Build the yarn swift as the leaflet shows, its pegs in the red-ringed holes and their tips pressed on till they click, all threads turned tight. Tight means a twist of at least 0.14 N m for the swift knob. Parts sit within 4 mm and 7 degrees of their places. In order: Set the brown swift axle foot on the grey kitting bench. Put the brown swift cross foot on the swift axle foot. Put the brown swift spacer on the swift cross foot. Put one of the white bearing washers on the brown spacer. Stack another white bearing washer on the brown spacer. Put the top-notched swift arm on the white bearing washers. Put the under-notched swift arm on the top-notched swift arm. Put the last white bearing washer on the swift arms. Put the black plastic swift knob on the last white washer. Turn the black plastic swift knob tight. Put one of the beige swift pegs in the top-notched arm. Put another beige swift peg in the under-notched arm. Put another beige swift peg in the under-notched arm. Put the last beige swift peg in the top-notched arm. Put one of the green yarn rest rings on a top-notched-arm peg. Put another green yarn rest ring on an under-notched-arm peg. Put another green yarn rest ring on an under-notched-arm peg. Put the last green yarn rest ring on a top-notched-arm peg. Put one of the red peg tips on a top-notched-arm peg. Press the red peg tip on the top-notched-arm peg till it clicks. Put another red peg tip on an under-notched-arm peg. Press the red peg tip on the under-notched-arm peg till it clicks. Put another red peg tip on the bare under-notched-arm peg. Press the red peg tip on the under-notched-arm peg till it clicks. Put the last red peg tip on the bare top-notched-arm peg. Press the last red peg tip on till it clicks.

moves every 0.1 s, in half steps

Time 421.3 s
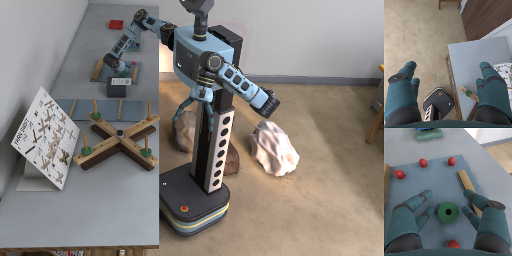C538 R408786763518564575597500476055t519464631i519536631m481536631r481464631e443697752 L516689504480588456402484513112t519566631i519434631m481434631r481566631e586688540

R504516501
R502510500t500505500i500495500m500495500r500505500
Rt500505500i500495500m500495500r500505500
Rt500505500i500495500m500495500r500505500
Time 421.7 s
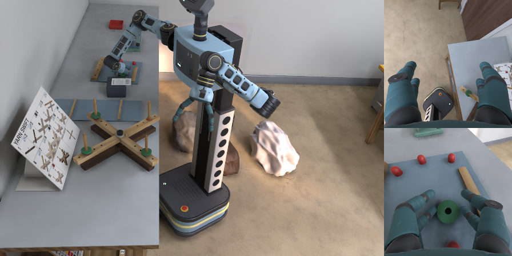C538 R408789763518564574597500476045t519470631i519531631m481531631r481469631e442697750 L516689504480588456402484513112t519566631i519434631m481434631r481566631e586688540

Rt500505500i500495500m500495500r500505500
R502500500t500505500i500495500m500501500r500499500
Rt500505500i500495500m500501500r500499500
Rt500505500i500495500
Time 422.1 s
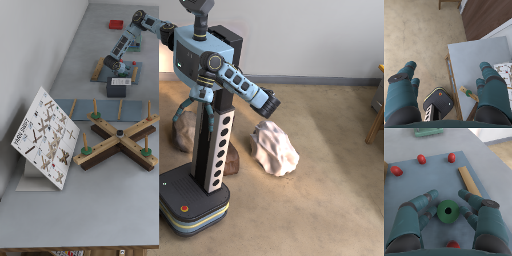C538 R408789763518564574597500476033t519476631i519525631m481531631r481469631e442697750 L516689504480588456402484513112t519566631i519434631m481434631r481566631e586688540

Rt500505500i500495500
Rt500505500i500495500r500501500
Rt500505500i500495500
Rt500505500i500495500
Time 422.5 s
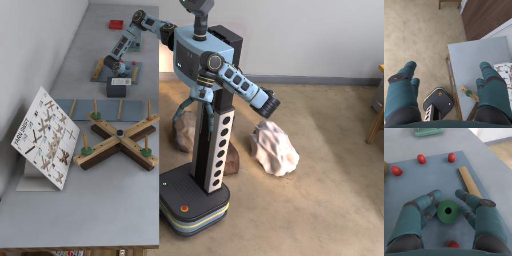C538 R408789763518564574597500476022t519482631i519520631m481531631r481469631e442697750 L516689504480588456402484513112t519566631i519434631m481434631r481566631e586688540

Rt500505500i500495500
Rt500505500i500495500
Rt500505500i500495500
Rt500505500i500495500
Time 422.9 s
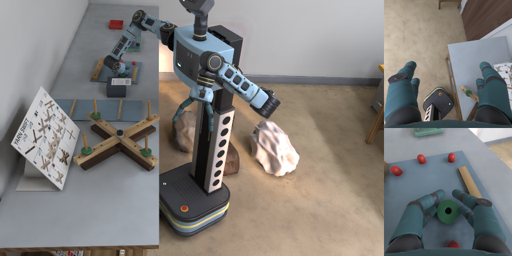C538 R408789763518564574597500476010t519488631i519514631m481531631r481469631e442697750 L516689504480588456402484513112t519566631i519434631m481434631r481566631e586688540

Rt500505500i500495500
Rt500505500i500495500
Rt500505500i500495500
Ri500495500
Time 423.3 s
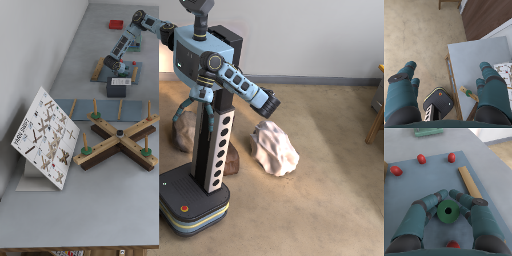C538 R408789763518564574597500476000t519494631i519509631m481531631r481469631e442697750 L516689504480588456402484513112t519566631i519434631m481434631r481566631e586688540

Rt500501499i500498499m500498499r500502499
Rt500504498i500494497m500493499r500507499
Rt500503498i500495497m500494499r500506499
Rr500506499
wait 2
R502502500
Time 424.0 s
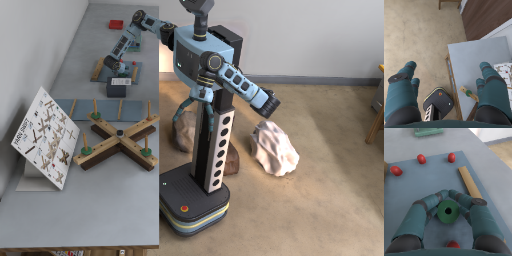C538 R408789763518564574597500476000t519495631i519508631m481530631r481471631e442697750 L516689504480588456402484513112t519566631i519434631m481434631r481566631e586688540

R502504500
R502506500
hold
hold
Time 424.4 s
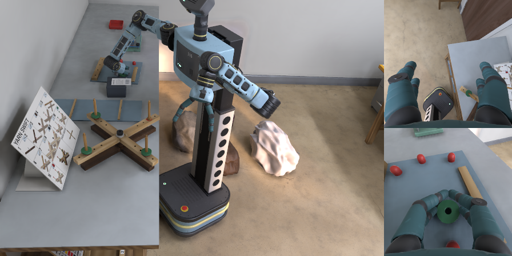C538 R408789763518564575597500476000t519495631i519508631m481530631r481470631e441697750 L517689504480588456402484513112t519566631i519434631m481434631r481566631e586688540

hold
Ri500496498
R500502502t500502499
R500498502
R500492502
R502486502
R502478500
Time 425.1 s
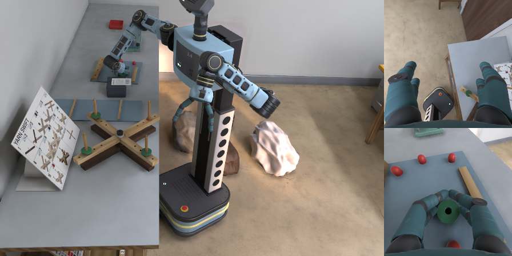C538 R408789763518564574597500476000t519495631i519508630m481530631r481471631e442697751 L516689504480588456402484513112t519566631i519434631m481434631r481566631e586688540

R504474501
R502476500
R502484500i500497498
hold
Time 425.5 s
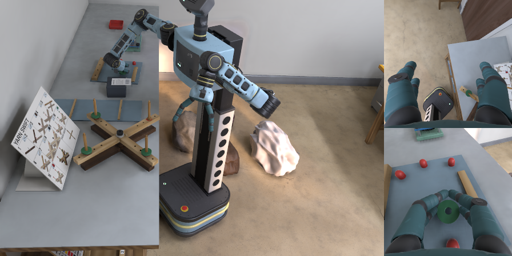C538 R408785763518565574597500476000t519495631i519508630m481530631r481471631e445697753 L517689504480588456402484513112t519566631i519434631m481434631r481566631e586688540

hold
Ri500497499
hold
hold
Ri500496499
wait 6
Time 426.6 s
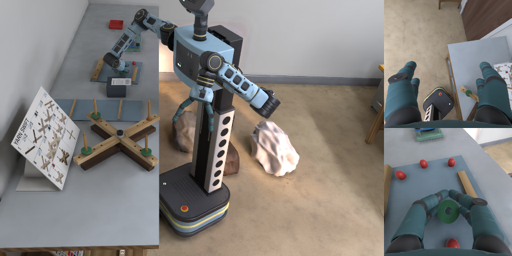C538 R408784763518564574597500476000t519495630i519508631m481530631r481471631e445696753 L516689504480588456402484513112t519566631i519434631m481434631r481566631e586688540

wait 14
R502496500
R502488500
R504474501500502500500
R509454496500504500500
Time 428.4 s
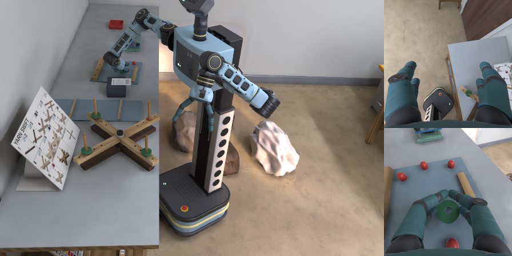C538 R408782763518564574597500476000t519495630i519508631m481530631r481471631e446696753 L516689504480588456402484513112t519566631i519434631m481434631r481566631e586688540

R515440487500510500500
R532436472500520500500
R550444455500532500500
R567458442500542500500
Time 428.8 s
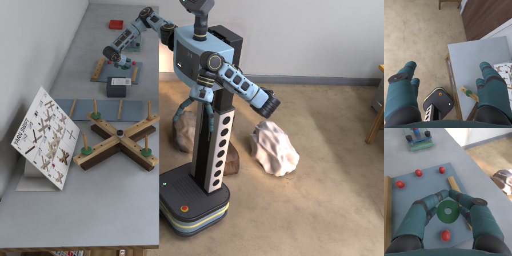C538 R414772757527565571593501464000t519495630i519508631m481530631r481471631e450695756 L516689504480588456402484513112t519566631i519434631m481434631r481566631e586688540

R574472433500548498500t500501499
R579480430500550498500
R580484428500552498500
R580484428500552498500
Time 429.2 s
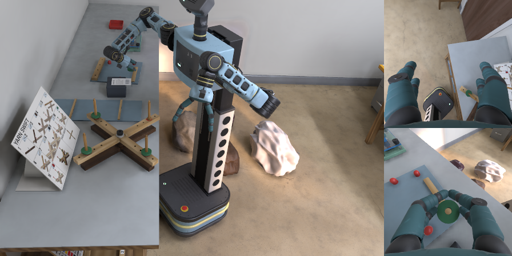C538 R427769745545565561580501440000t519494630i519507630m481530631r481471631e451695756 L516689504480588456402484513112t519566631i519434631m481434631r481566631e586688540

R581484428500552498500
R581484428500552498500
R581484428500554498500
R581484428498554498500
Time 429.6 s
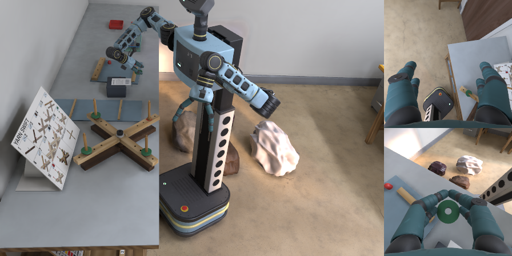C538 R440766733561565546560501420000t519494630i519507630m481530631r481471631e452695757 L516689504480588456402484513112t519566631i519434631m481434631r481566631e586688540

R581484428498554500500t500502499
R582484427498552500500
R583482423498552498500
R579476410498550498500
